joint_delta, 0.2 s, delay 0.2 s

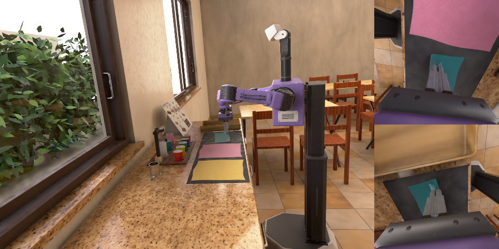R joints 75 50 106 110 -57 -120 -1, 472 -183 86, 0 0 -100, -99 -17 0, 2. L joints 105 23 72 105 -53 -90 25, 432 20 79, 0 0 -100, 99 17 0, 3. Torso joints 789. Base. Camera 77 1702 543, 34 -91 -23, -94 -33 -10

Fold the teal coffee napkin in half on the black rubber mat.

R455468510454439524465499 L473496483490461527488503 B500500500
